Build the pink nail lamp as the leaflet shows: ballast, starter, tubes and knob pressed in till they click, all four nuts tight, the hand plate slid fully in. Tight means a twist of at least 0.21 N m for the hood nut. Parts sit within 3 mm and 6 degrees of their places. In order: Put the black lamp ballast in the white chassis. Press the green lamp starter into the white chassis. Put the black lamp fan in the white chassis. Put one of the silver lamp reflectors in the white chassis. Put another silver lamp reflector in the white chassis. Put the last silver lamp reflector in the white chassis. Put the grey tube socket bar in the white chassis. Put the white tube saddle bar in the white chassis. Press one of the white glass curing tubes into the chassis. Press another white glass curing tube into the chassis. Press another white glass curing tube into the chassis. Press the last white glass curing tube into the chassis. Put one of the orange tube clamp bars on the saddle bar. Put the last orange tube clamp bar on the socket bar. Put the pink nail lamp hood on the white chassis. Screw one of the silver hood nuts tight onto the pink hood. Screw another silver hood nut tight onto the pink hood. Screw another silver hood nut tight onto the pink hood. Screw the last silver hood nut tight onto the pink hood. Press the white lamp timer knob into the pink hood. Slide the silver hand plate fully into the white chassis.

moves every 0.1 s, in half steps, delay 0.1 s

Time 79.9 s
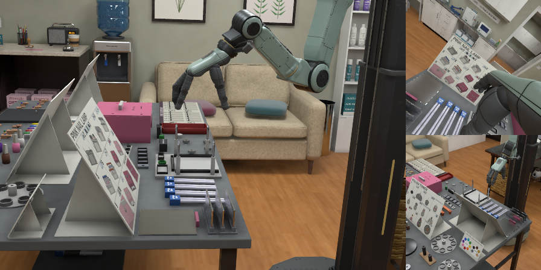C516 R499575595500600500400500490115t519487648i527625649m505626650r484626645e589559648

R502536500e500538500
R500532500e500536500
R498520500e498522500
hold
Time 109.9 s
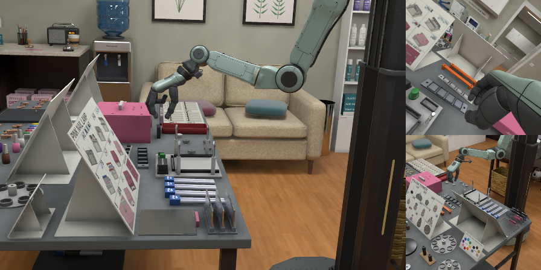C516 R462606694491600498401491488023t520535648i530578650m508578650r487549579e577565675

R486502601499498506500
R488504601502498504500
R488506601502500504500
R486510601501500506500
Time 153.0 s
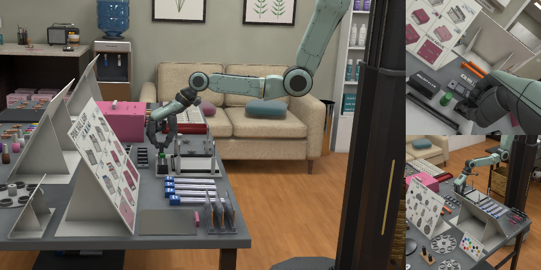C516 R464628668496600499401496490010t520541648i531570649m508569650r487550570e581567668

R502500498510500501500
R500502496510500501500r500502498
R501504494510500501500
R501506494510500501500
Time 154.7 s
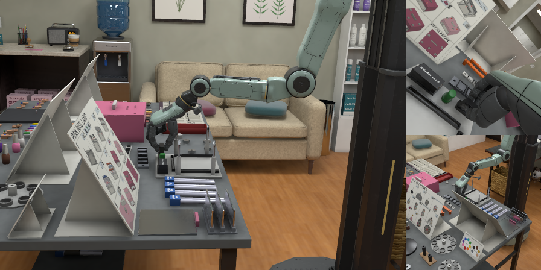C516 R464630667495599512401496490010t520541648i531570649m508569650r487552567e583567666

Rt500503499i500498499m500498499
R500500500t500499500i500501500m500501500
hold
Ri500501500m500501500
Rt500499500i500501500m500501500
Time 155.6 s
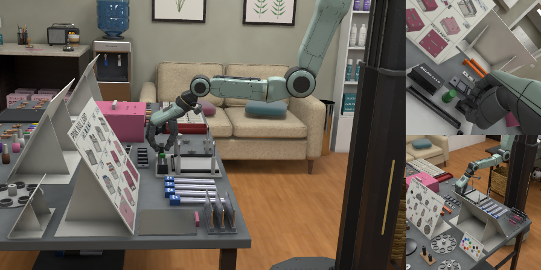C516 R465630667495599512401496490018t519536648i531574650m508574650r487552567e583567666

Rt500498500m500504500r500497508
Rr500498508
R500498500r500499506
R500484500
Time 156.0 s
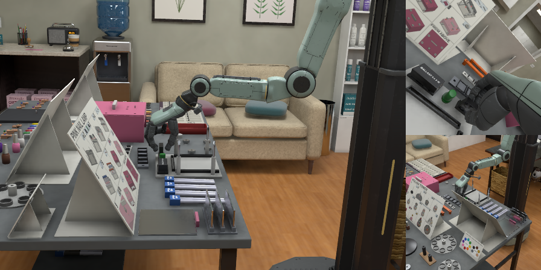C516 R465630667495599512401496490024t519534648i531577650m508578650r487549575e583567666

R500468498r500500502
R499448488
R499438472t500501500i500499500m500498500r500500501
R499450444t500504500i500496500m500495500
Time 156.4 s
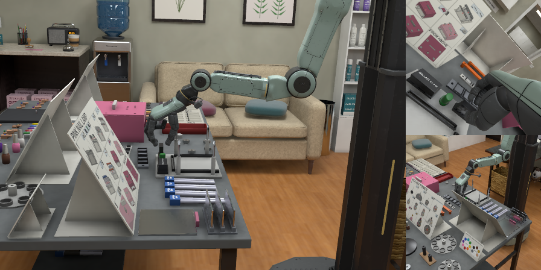C516 R465623666495599512401496490024t519534648i531578650m508578650r487548579e583567665

R498470419498500498500
R499488403496500498500i500496500m500495500
R502498398496500500500t500503500i500496500m500496500
R506504398
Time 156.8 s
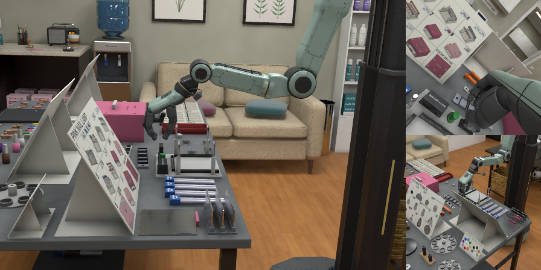C516 R464615649495599511401496490016t519538648i531574650m508573650r487548580e582567661

R508502398496500500500t500503500
R512502399t500499500i499500500
R516502399496498502500t500504499i499498499m500497499r500500499
R522502400t500500501i500499500m501500500r500500499
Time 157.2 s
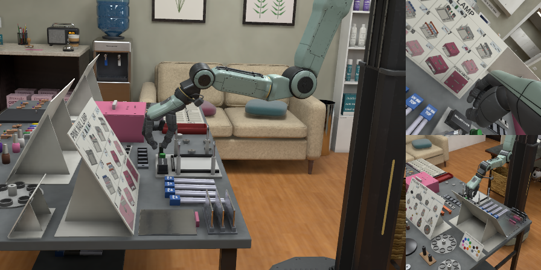C516 R466616626495599509401496490011t520540648i531571650m508570650r487548580e580566655

R526502400496500500500t500501500i501500500m500499500
R530500400496500500500t501506499i500497500m500497499r500500498
R533502403496498500500t500501500i500500501m500501500r500500501
R537504405496498500500
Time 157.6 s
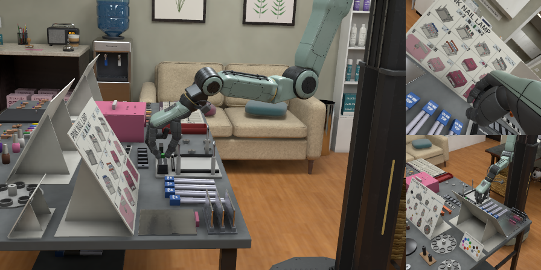C516 R472616603495600507401495490007t520543648i531569649m508568649r487548579e580565648

R541502408496500500500i500502500
R545500408496500500500
R549500408496498500500
R553504413496498500500
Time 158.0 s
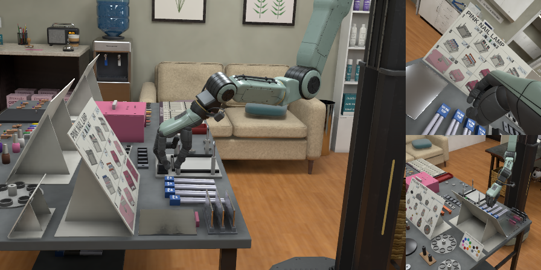C516 R481617582494600504401495490008t520542648i531570650m508570650r487548580e581563641

R554502415496500500500
R558502415496500500500
R562502420
R561504426496500500500
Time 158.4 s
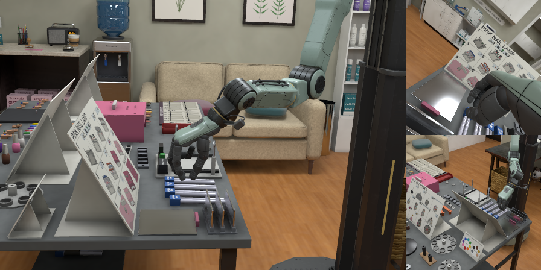C516 R493617562494600502401494490009t520542648i531570650m508570650r487548580e583562634

R555504433
R545510446
R534512461498498498500
R520514478
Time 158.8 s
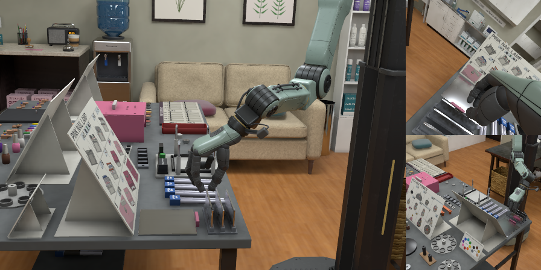C516 R506619547494600501401494490009t520542648i531570650m508570650r487548580e585560627

R509514491
hold
R500500500
R500500500
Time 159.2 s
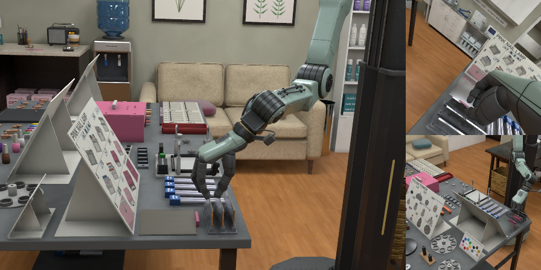C516 R509622544495600500401495489009t520542648i531570650m508570650r487548580e586560625

hold
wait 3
R498506502
R496514504
R496522504
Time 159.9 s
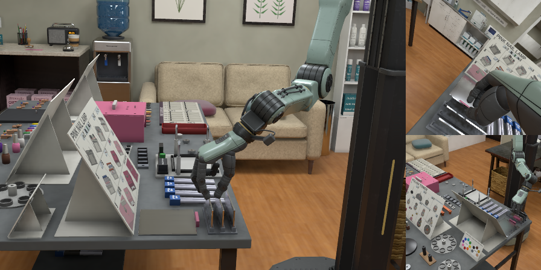C516 R509622544495600500401495489009t520542648i531570650m508570650r487548580e586560625

R498526504
R498520502
R498512502
R500506500
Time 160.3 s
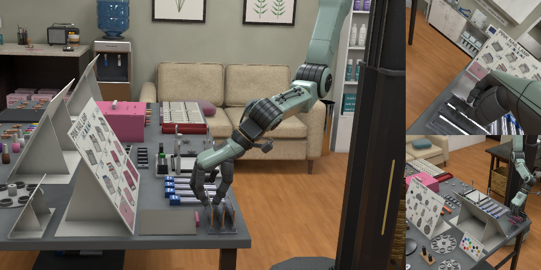C516 R508627545495600500401495489009t520542648i531570650m508570650r487548580e585559625

hold
hold
Rt500501500i500499500m500499500
Rt500505500i500496500m500495500
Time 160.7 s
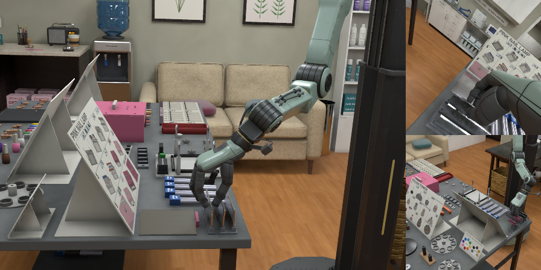C516 R508628545495600500401495489009t520542648i531570650m508570650r487548580e585559625

hold
Rt500504500i500495500m500495500
Rt500499500i500495500m500499500
Ri500497500
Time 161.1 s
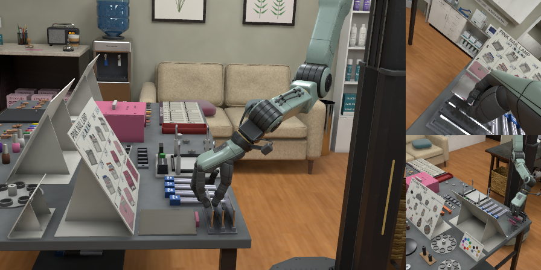C516 R508628545495600500401495489002t520545649i531567650m508566650r487548580e585559625

Rt500505498i499500499m500498499r500500499
Rt501511497i499499499m500496498r500500496
hold
Rt501508498i500497499m499496498r500500496
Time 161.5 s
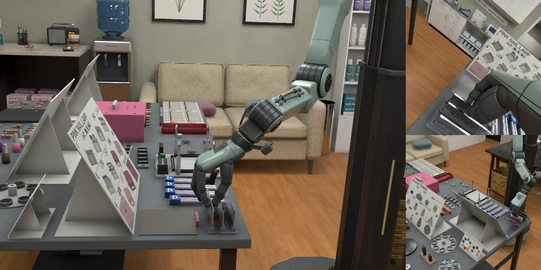C516 R508628545495600500401495489001t519546648i530566650m509565650r487548578e585559625

Rr500500497
Rr500500497
Ri499497499r500500497
R500498502r500501497
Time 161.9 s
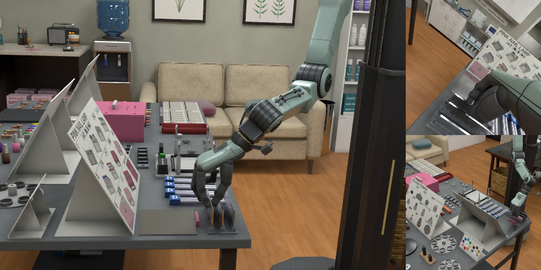C516 R508628545495600500401495489000t520546648i531566650m508565650r487548574e585559625

R500486502
R498474502r500501497
R489470513
R475470532
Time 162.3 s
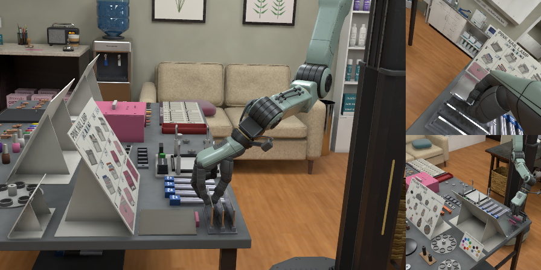C516 R508625545495600500401495489000t520546648i531566650m508565650r487550570e585560625

R455474552r500501498
R439478570502500500500
R436480582504502500500
R440482585
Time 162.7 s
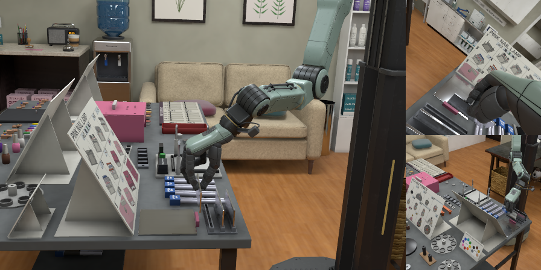C516 R498619556495600500401495489000t520546648i531566650m508565650r487551568e584561631

R441482587502500500500
R447482589504500500500
R453482594504500502500
R459482596504500502500
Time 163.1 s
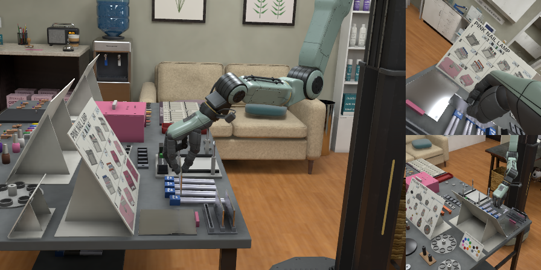C516 R485615576495600502401495489000t520546648i531566650m508565650r487551567e582563639

R464482599504502500500
R468480599504502500500
R476482602
R482482603504500500500
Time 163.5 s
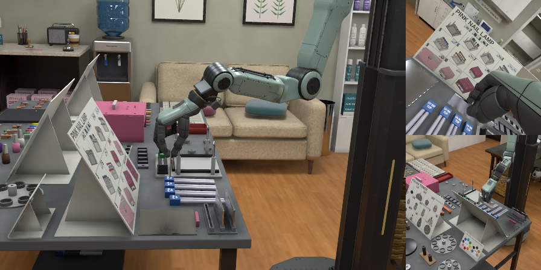C516 R477611598494600504401495490000t520546648i531566650m508565650r487551567e582565648

R490482604
R494482604504502500500
R500484604504502500500
R506484603504500500500
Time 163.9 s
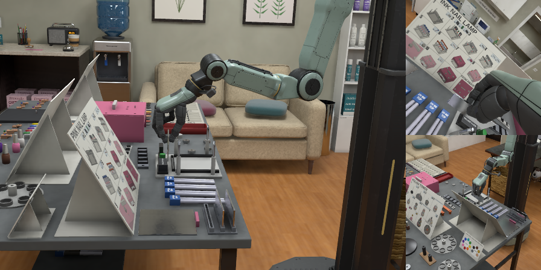C516 R474607621494600506401495490000t520546648i531566650m508565650r487551567e586567656

R511490599504500500500t500506498r500501500
R511502592504502500500
R509528571504502500500
R507552549
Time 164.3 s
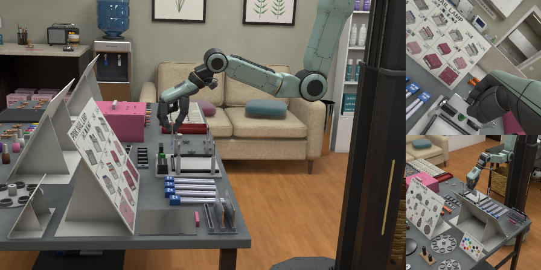C516 R476605644494599508401495490000t519546648i531566650m508565650r487551567e591569662

R503560526
R501556510
R502542502
R502524500
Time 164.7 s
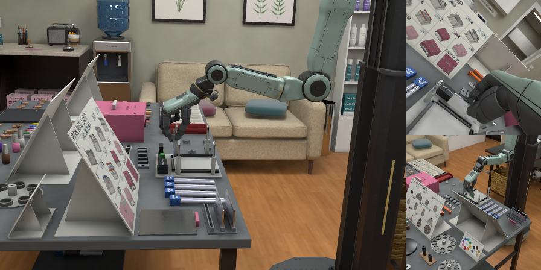C516 R477618651494599509401495490000t519546648i531566650m508565650r487552567e595570663

R500510500
hold
hold
hold
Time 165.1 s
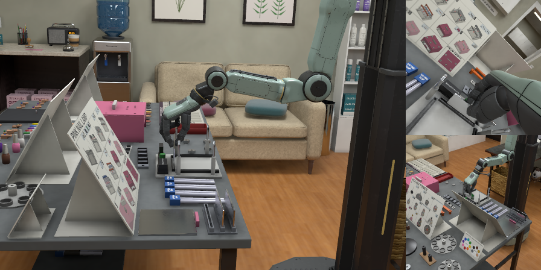C516 R477621651494599509401495490000t519546648i531566650m508565650r487552567e595570663

hold
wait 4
R500500498503494508500
R503502494506490517500
R505506494505494515500
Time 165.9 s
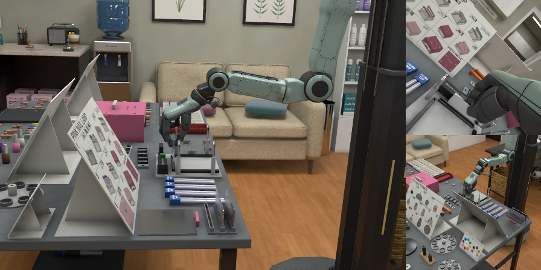C516 R477621651489599511401491487000t519546648i531566650m508565650r487552567e597570663

R505510494501498508500
R505508494
R505504492
R505502492
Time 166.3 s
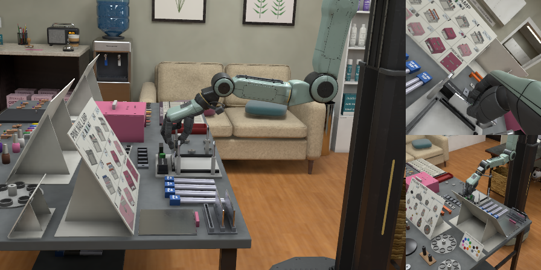C516 R477622649484598512402485485000t519546648i531566650m508565650r487552567e601570664

R507502493
R505502492
R503500492500500496500
R499500492501500494500
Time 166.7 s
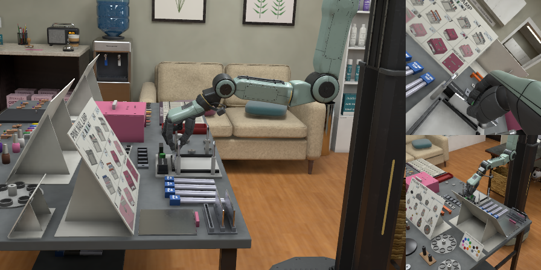C516 R479623648484598512402486485000t519546648i531566650m508565650r487552567e602570664

R497502492501502492500
R493504493501502488500
R489504493501500488500
R490504495499500492500
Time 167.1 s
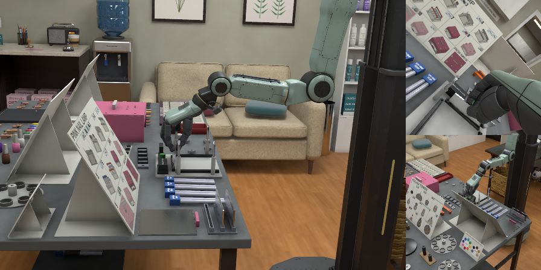C516 R478623646491599513401493486000t519546648i531566650m508565650r487552567e598570663

R494504495
R498502498494500499500
R500502502490500499500
R501504506488500499500
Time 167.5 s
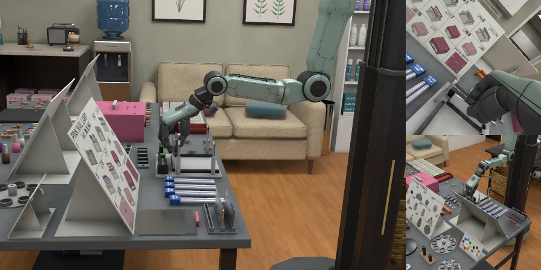C516 R477624645494599510401495486000t519546648i531566650m508565650r487552567e594569662

R499506508488500499500
R499506510488500499500
R499506510490500499500
R501504508494502499500
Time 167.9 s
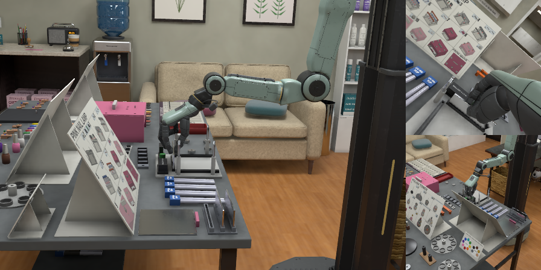C516 R476625647495600501401495487000t519546648i531566650m508565649r487552567e594570663

R500500502
hold
hold
hold
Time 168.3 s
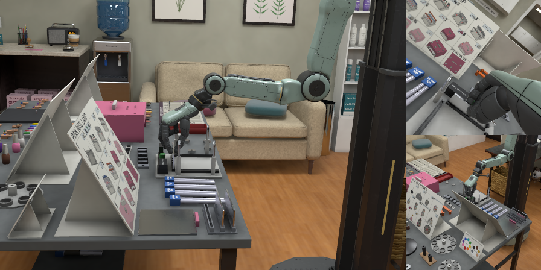C516 R476626647495600499401495488000t519546648i530566650m508565650r487552567e594570664

Rt500503499i500498499m500498499
Rt500499500i500499500m500499500
R502500502i500501500m500501500
hold
R500498500t500500499i500502500m500502500
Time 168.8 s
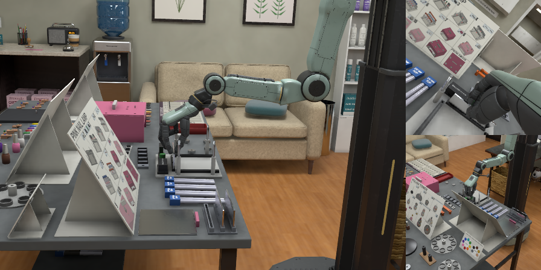C516 R477626647495600499401495488002t519544649i531566650m508565650r487552567e594570664

Rt500499500i500502500
hold
Ri500501500m500501500r500499502
Rm500502500r500499506
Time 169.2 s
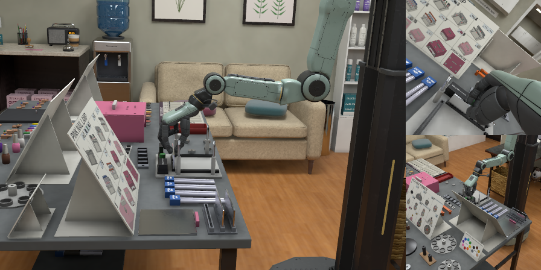C516 R477625647495600499401495488005t519544648i531568650m508567650r487552567e594570664

Rr500499506
Rr500499507
Rt500498500i500502500m500502500r500499506
Rr500498505
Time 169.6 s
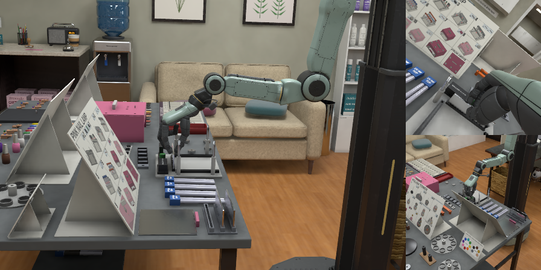C516 R477625647495600499401495488006t519543649i531569650m508569650r487550574e594570664

R500492500r500499503
R500478500
R502454498
R503424494
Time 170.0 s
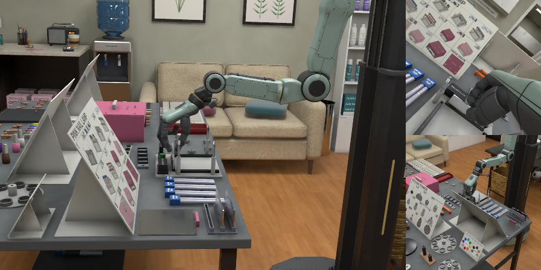C516 R477623647495600499401495488010t519541649i531570650m508571650r487548579e594570664

R506416480t501501500m500499500
R514424461
R524448438
R530476415
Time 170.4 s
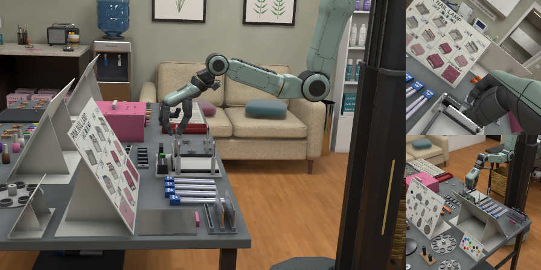C516 R478607643495600499401495488009t519542649i531571650m508570650r487549579e594569663

R535494403
R538502399
R538504399
R538508399
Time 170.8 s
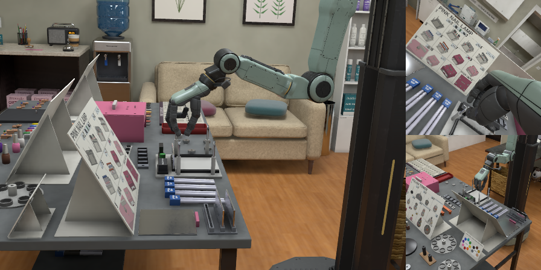C516 R486604622495600500401495488009t520542649i531571650m508570650r487549579e596570660

R538510399
R538512399500500500500
R538514399
R538516401
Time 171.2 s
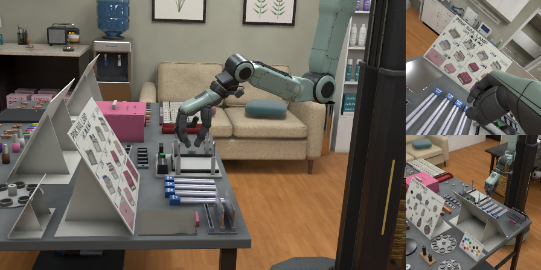C516 R495606600495600500401495488009t520542649i531571650m508570650r487549579e596569655

R536518401498500500500
R536520401
R536520401
R538524401
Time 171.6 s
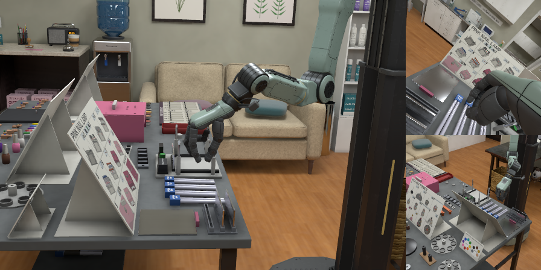C516 R503610577494600500401494489009t520542649i531571650m508570650r487549579e594568647

R537526405
R535526411
R530526422498500500500
R522526440
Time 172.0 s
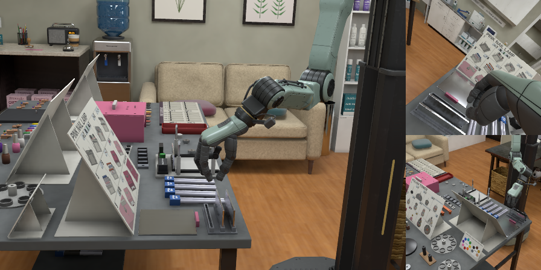C516 R511616556494600500401495489009t520542649i531571650m508570650r487549579e591565636

R516524461
R508518479
R503512492
hold
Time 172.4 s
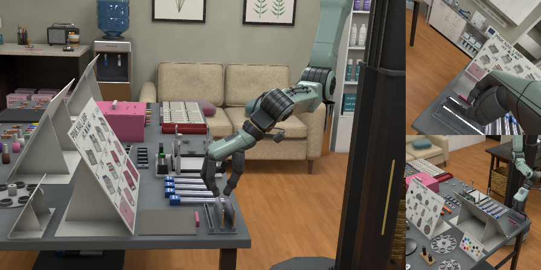C516 R515621546494600500401494489009t520542649i531571650m508570650r487549579e590562629

hold
hold
hold
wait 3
R500508500
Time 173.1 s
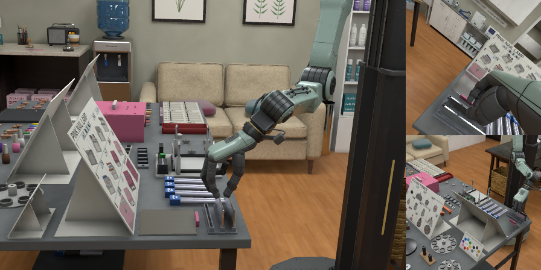C516 R515622546495600499401495489009t520542649i531571650m508570650r487549579e590562629

R498516500
R498522500500502500500
R500526498
R500522498
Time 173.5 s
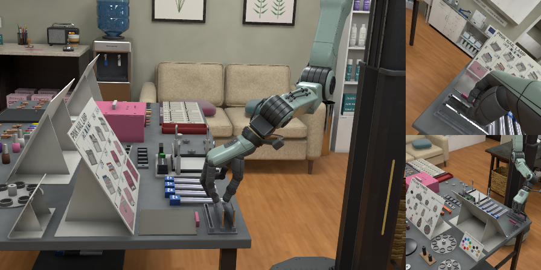C516 R515626546495600500401495489009t520542649i531571650m508570650r487549579e589562628

R500512500
hold
hold
Rt500502500i500498500m500498500
